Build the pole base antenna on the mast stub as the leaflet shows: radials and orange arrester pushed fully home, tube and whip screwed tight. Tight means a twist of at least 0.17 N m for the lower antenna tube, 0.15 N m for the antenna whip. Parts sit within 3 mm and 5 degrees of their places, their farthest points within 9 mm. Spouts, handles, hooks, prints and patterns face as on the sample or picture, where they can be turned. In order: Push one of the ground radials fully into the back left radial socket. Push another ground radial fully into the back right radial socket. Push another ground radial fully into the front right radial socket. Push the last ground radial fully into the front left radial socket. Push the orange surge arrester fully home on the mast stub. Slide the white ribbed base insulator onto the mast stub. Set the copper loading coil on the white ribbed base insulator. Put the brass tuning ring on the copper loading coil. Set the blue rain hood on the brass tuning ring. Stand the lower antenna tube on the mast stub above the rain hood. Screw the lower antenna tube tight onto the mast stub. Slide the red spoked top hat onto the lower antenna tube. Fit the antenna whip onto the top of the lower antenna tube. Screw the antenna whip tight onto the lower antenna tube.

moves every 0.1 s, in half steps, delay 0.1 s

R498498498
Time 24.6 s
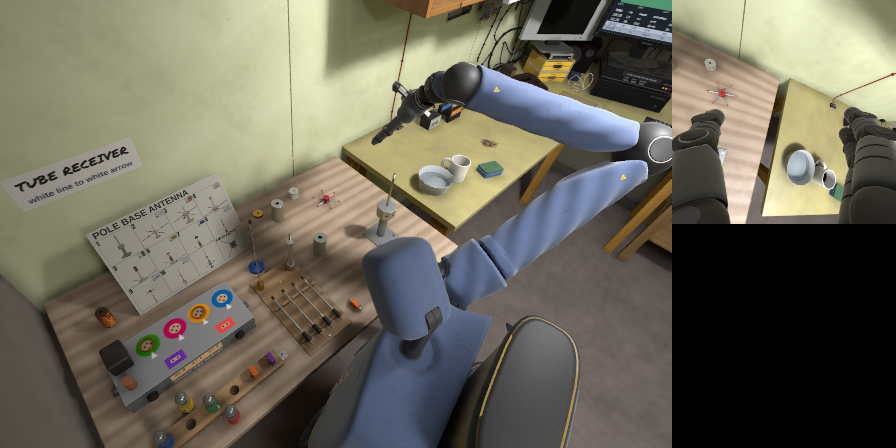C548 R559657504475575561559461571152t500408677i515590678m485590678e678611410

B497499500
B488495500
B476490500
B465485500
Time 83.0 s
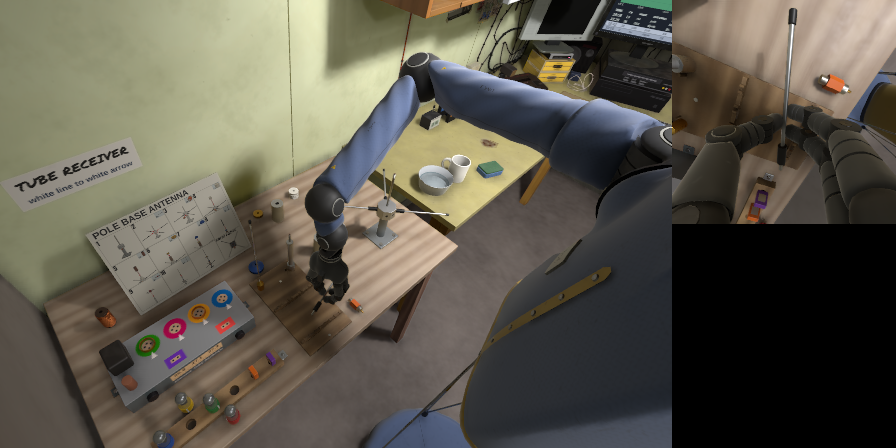C548 R510733392499600500584501445000t500488676i515511678m485511678e568607474

R552482542500584500500
R552482540500584498500e564482533
R552482540500584498500e554460528
R550480540500584500500e566472529
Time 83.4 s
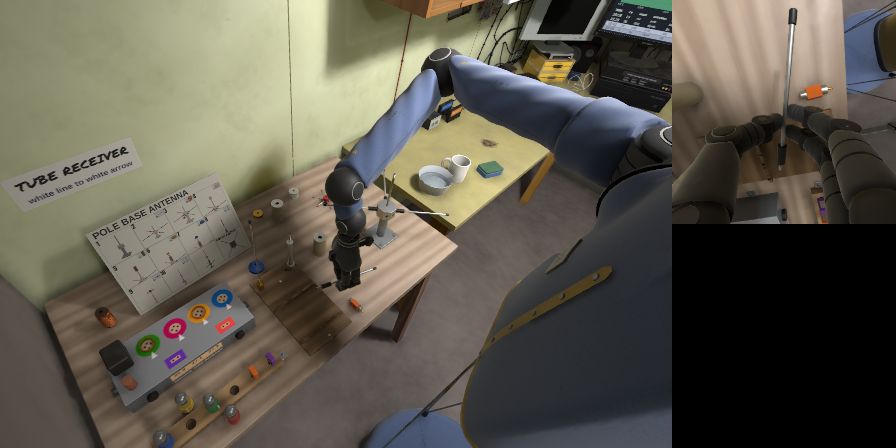C548 R522729402500600500534500406000t500488676i515511678m485511678e583605482

R552480540500586500500e578488529
R554482542500586498500e582496527
R554482542500586500500e586494525
R554482540500584500500e588494523
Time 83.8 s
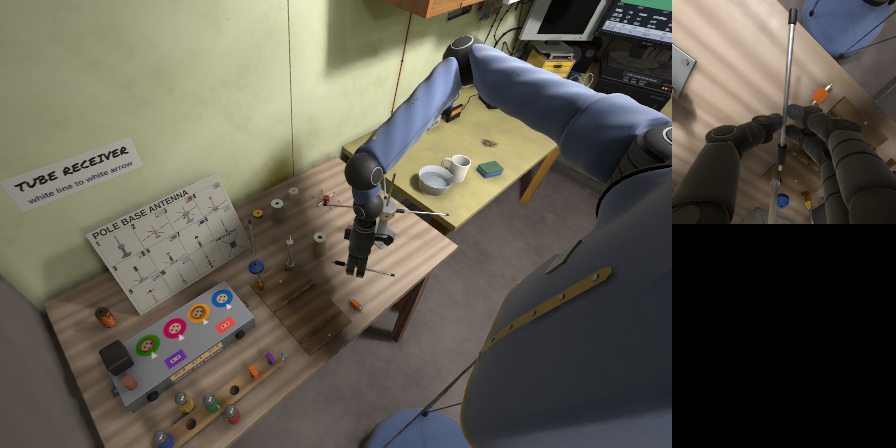C548 R532726411500600500478500402000t500488676i515511678m485511678e598601488

R552480540500584500500e584494517
R552480542500586498500e588492517
R552482542500584498500e586490513
R550482542500580500500e588490509
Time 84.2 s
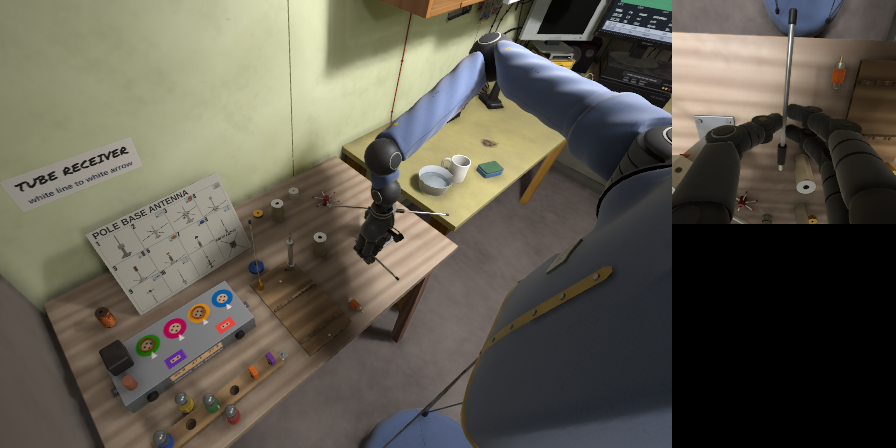C548 R545722422500600500418500442000t500488676i515511678m485511678e616599492

R546484540500572500500
R538486536500562500500
R528490532502544500500
R518492526502526498500
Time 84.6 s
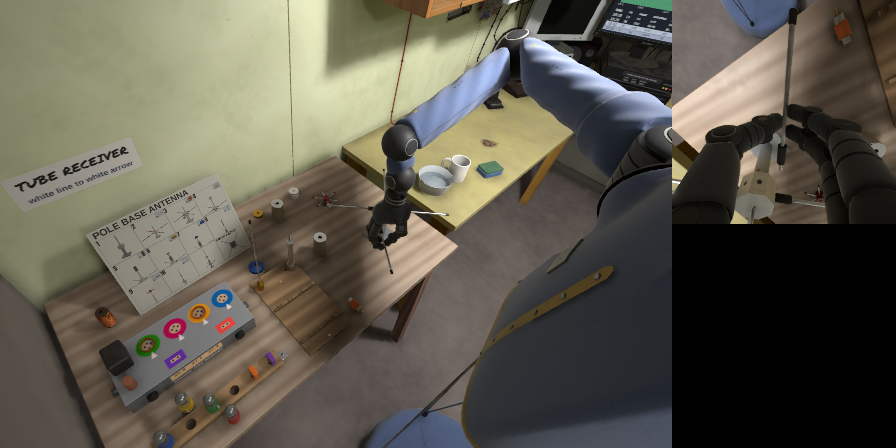C548 R555719431500600499400500494000t500488676i515511678m485511678e634597494

R508494514500514498500
R502496502
hold
hold
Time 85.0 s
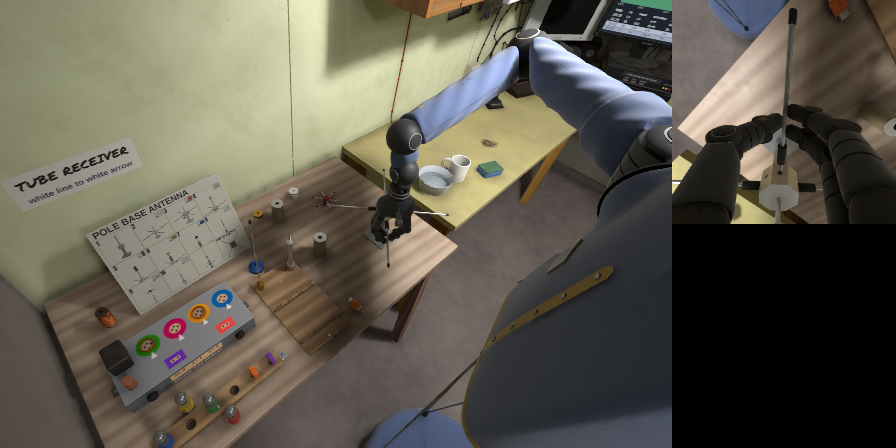C548 R557718435500600499400500507000t500488676i515511678m485511678e639596494

hold
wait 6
R502498498
R502500500502498502500
R504502504
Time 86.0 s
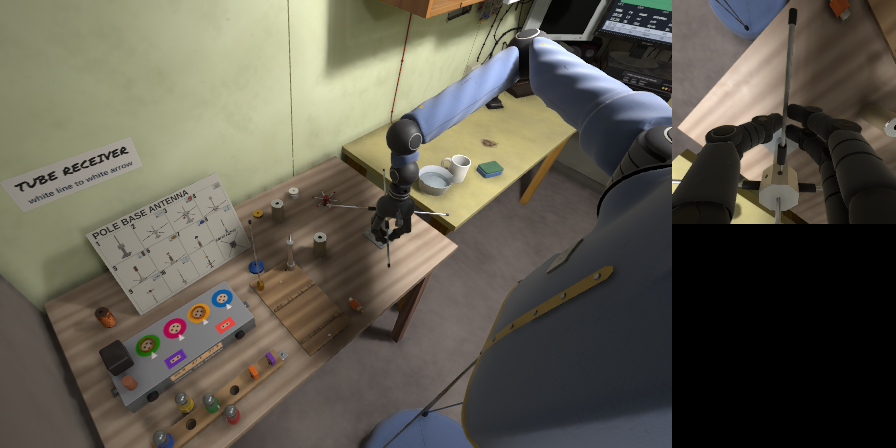C548 R557718435500600500400500506000t500488676i515511678m485511678e639596494

R504500506
R502498506
R500496506
R500496508
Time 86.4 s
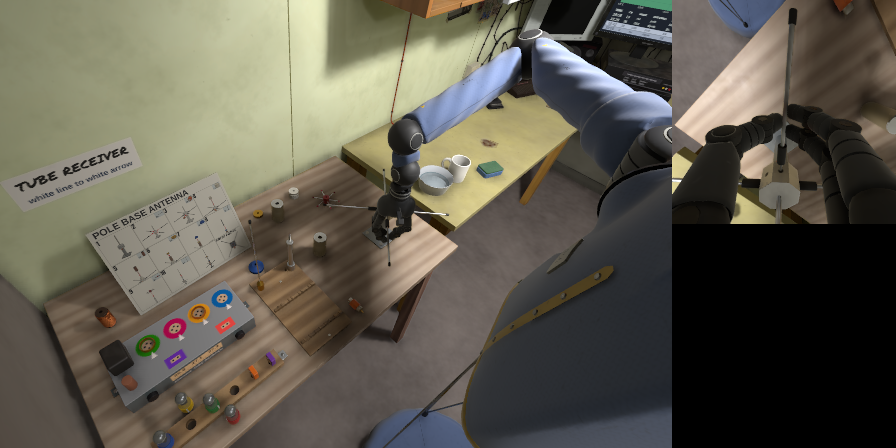C548 R558719437500600500400500505000t500488676i515511678m485511678e641597494

R500496508
R500498506
hold
hold
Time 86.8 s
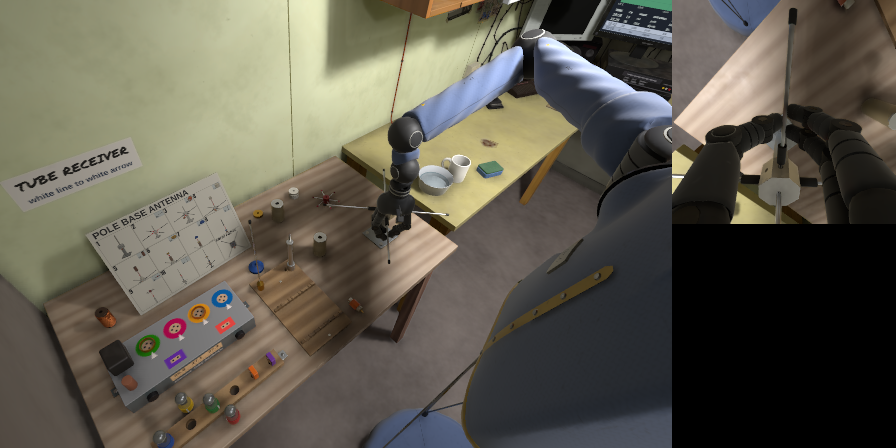C548 R558719439500600500400500505000t500488676i515511678m485511678e642596494

R500496496
hold
R500496502t500514494i500488495m500487494
R502498514t500522489i500482492m500481491
R504498522m500481491e518492498
R504496524t500522489i500482492m500481491
